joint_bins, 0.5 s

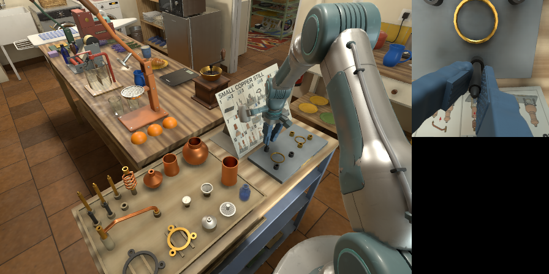R joints 48 56 84 0 40 -23, 455 -466 81, 0 0 -100, 42 91 0, 11. Torso joints 312. Base. Camera 148 234 738, 52 -55 -66, -74 -67 -3

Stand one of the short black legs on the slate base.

128 131 126 128 127 128 1 128 128 128 128
